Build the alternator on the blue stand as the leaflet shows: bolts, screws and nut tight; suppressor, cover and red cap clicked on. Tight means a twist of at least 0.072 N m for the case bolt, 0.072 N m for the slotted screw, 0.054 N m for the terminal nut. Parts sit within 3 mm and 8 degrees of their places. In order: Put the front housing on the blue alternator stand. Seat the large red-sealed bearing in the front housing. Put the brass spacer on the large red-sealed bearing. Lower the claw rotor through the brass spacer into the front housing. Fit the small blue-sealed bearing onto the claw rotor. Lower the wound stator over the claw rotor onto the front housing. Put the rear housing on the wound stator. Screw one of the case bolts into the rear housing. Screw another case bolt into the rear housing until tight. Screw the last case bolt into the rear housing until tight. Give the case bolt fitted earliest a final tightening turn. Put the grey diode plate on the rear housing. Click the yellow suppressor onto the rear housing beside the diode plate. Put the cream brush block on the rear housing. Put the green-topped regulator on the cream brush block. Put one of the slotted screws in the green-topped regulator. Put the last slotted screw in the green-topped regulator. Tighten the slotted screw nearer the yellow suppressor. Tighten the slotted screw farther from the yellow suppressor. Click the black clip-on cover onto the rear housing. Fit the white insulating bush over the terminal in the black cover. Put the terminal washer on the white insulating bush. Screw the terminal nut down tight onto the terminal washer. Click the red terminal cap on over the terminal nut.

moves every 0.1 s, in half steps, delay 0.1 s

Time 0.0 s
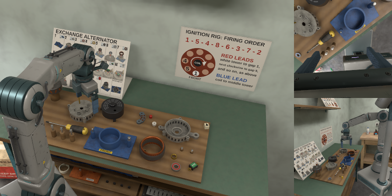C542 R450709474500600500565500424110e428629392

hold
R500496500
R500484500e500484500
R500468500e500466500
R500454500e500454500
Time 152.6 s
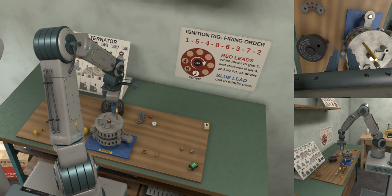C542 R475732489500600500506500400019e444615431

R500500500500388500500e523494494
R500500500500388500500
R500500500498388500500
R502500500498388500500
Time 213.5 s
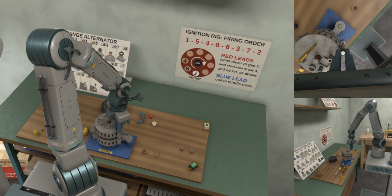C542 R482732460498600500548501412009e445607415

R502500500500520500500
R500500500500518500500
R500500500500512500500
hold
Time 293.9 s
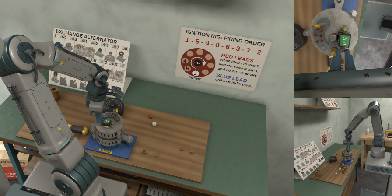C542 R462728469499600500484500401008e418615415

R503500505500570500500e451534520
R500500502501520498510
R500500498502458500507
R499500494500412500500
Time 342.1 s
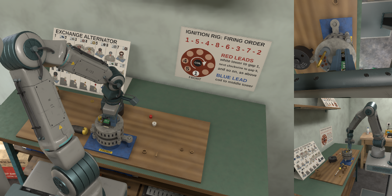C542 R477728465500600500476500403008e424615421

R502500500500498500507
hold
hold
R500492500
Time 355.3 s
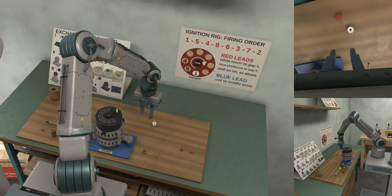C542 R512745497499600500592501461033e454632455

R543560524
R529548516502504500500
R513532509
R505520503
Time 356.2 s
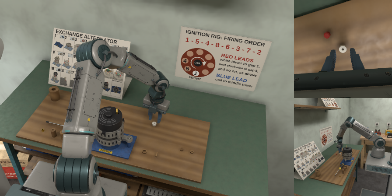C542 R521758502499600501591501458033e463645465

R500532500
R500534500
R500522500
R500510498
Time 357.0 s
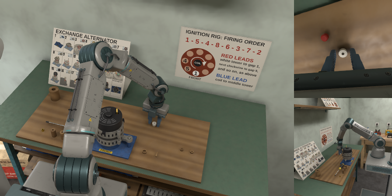C542 R521765502499600501591501458033e465648467

hold
hold
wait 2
R493472498e482486494
R484442492500502500500
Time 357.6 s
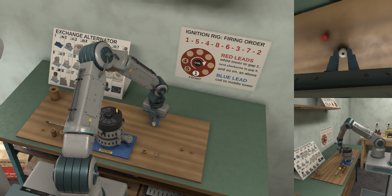C542 R520764502499600501591501458018e465648467

R464420480500504498500
R447416468498506500500
R437414462498508500500
R435414460498508500500
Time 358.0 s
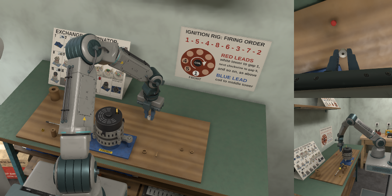C542 R512748497499600501589501455018e456638460

R435414460500508500500e440434430
R435414462500508500500
R435414462498508500500
R437414462498508500500
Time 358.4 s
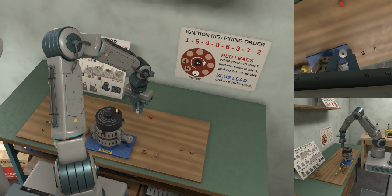C542 R499731489500600501587501450018e445623445

R437418462498508500500
R438422464498506500500
R443436469498506500500
R452454473498506500500
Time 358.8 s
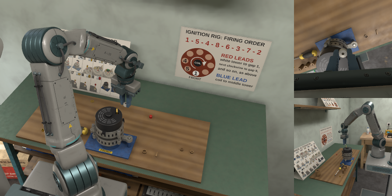C542 R486714481499600501584501446018e439612424

R464478478e496484450
R473496484500504500500e495494472
R485510491
R496514499
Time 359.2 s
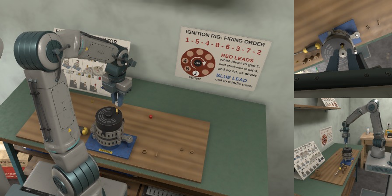C542 R479710476499600500582501443018e438608413

R500512500
hold
hold
hold
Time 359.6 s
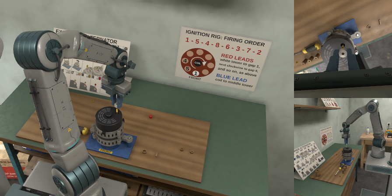C542 R479712476499600500582500443018e438608413

hold
R500502502
R500504500
R500508500
R500510500
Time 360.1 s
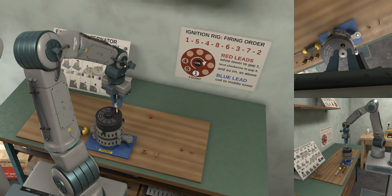C542 R479713476499600500582501443018e438608414

R500512500
R500512500
R500512500
R500512500
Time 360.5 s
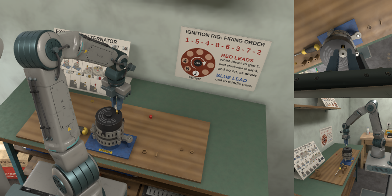C542 R479715476499600500582501443018e437609415

R500512500
R500512500
R500512500
R500512500
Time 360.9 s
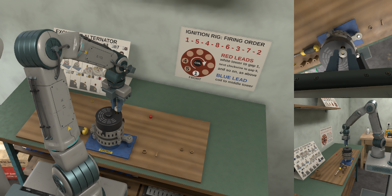C542 R479718476499600500582501443018e437610417

R500512500
R500512500
R500512500
R500510500
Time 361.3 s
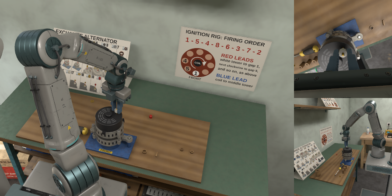C542 R479720476499600500582501443018e436610419

R500510500
R500512500
R500512500
hold
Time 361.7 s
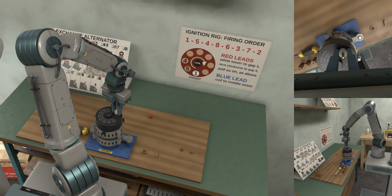C542 R479723476499600500582501443018e436611421

R500500500
hold
hold
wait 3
R502500500500500500510
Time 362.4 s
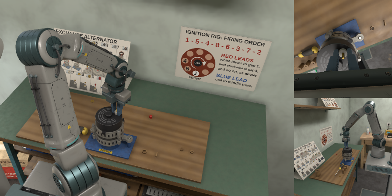C542 R479723476499600500582501443018e436611421

hold
hold
R500490500
R498476500
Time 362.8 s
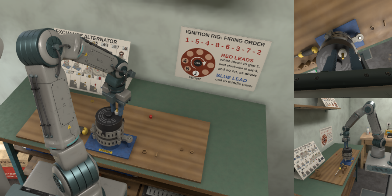C542 R479723476499600500582501443028e436611421

R496458507
R490446517
R477462541
R465492566
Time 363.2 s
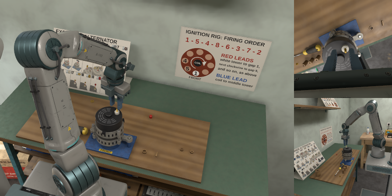C542 R478714479499600500582501443028e437609416

R454528583
R452550588
R453562586e459558584
R454566583e462562581
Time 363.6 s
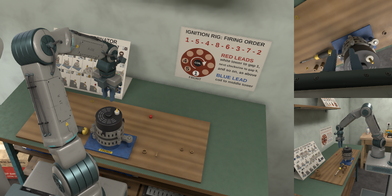C542 R468720495500600500582500443028e430616428

R454570583e469564576
R454570583e476566570
R456570581e479570567
R456570581e482572562
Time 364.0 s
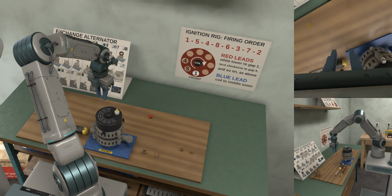C542 R458734512500600499582500443028e423629444

R454570581e484576562
R456570583e488580559
R457566578
R460562574
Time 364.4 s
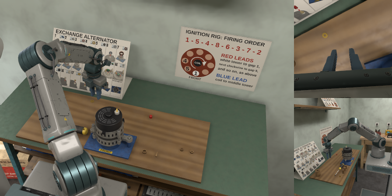C542 R449748528500600499582500443028e419645456

R467556559
R478548545
R488536526
R495524512
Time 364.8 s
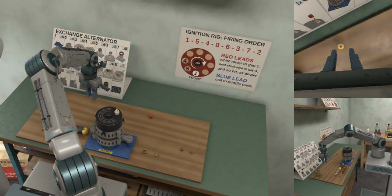C542 R442759539499600499582500443028e419659465

R499514502
hold
hold
hold
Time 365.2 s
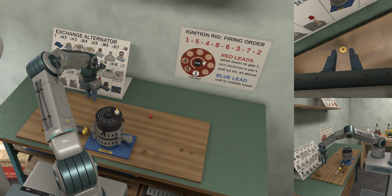C542 R442762540499600500582501443028e419662466

R500514500
R502526500
R502528500
R500516500
R500506500
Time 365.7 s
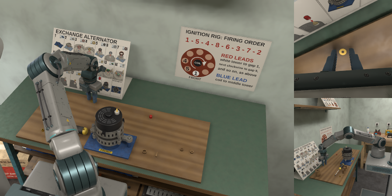C542 R442766540499600500582500443028e419664467

R500502500
R500500500500500500479
hold
hold
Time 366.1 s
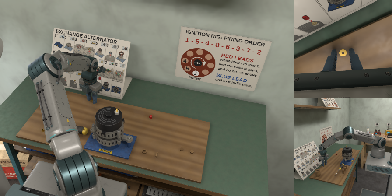C542 R442767540499600500582501443017e419665467

hold
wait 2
R504476493
R510450483e493464481
R523432461
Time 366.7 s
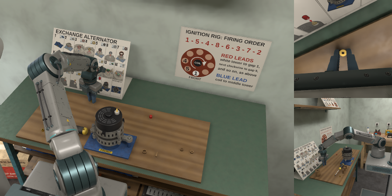C542 R442765540499600500582500443016e419663467

R534434438
R540432426
R543430422
R543430424
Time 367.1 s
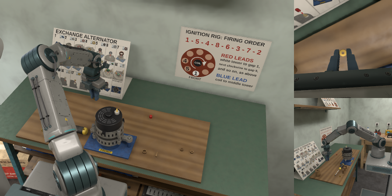C542 R448752529499600501582501443016e419649459

R543432424
R543432424e513434443
R543430422e514436439
R543430424e517438436
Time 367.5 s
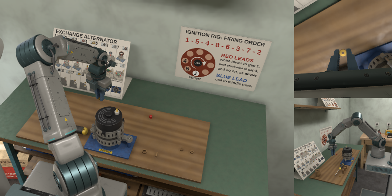C542 R457738513499600501582501443016e422633447

R545430423
R545432423
R545434421
R543440422
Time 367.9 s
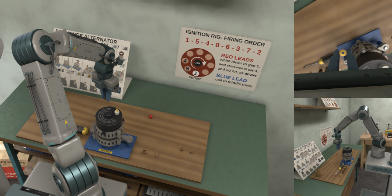C542 R467723498499600501582501443016e428620433

R543448424
R539460433
R532472445e527474450
R523490461e516486471
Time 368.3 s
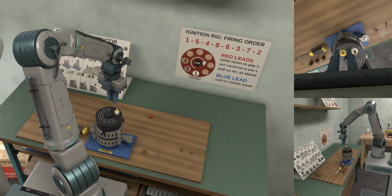C542 R476713482499600501582501443016e436610418

R514506474e507494488
R509516487
R505516495
R502510500
